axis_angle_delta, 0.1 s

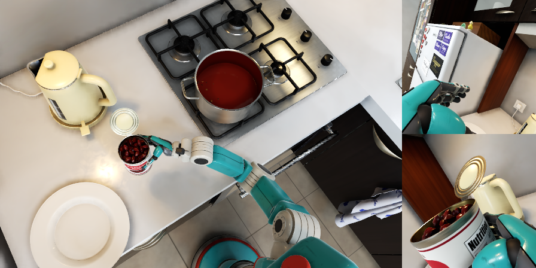R 439 -252 184, 69 72 -9, 73 -69 0, 63, tips 10 -4 82, 13 74 79, 2 74 81, -9 74 78, -19 70 67. L 275 65 389, 56 -80 -21, -83 -54 -11, 63, tips 10 8 81, 14 -69 82, 3 -70 83, -8 -70 80, -19 -69 68. Camera 283 -53 953, 2 -36 -93, -97 -21 7

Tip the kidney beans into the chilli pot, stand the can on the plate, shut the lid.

right position: -1.9 -2.8 2.7; rotation: 0.03 -0.04 -1.00 10.0; gripper: 5.3; thumb: 0.1 3.6 -0.4; index: 0.1 -1.7 0.4; middle: 0.1 -1.3 0.2; ring: 0.2 -0.6 0.2; little: 0.0 -0.4 0.2
left position: 0.0 0.0 0.0; rotation: -0.98 -0.17 0.08 0.1
